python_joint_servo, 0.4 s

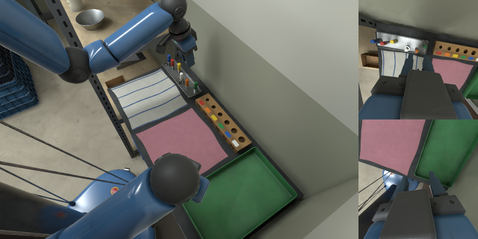R joints -7 -8 124 8 -102 -29, 413 -143 167, 22 17 -96, 63 -78 1, 56. L joints 7 18 93 -1 -97 2, 586 277 168, 24 4 -97, 15 -99 0, 27. Torso joints 777. Base. Camera 340 -272 695, 19 51 -84, 93 -37 -1
right.servo_j([-0.122, -0.145, 2.167, 0.145, -1.778, -0.511])
right.gripper.move(0.056)
left.servo_j([0.117, 0.310, 1.623, -0.010, -1.691, 0.036])
left.gripper.move(0.027)
torso.move(0.777)
base.move(0.000, 0.000, 0.000)

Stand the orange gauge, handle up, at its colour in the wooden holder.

right.servo_j([-0.122, -0.140, 2.178, 0.145, -1.794, -0.509])
left.servo_j([0.117, 0.314, 1.634, -0.010, -1.704, 0.036])
torso.move(0.734)
